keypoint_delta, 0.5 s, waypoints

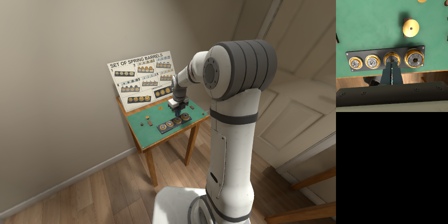R 58 527 523, 0 100 0, 85 0 53, 3. Base. Camera 595, 0 70 72, 100 0 0

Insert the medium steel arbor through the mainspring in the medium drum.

R500511500504501503496501498 B499500500
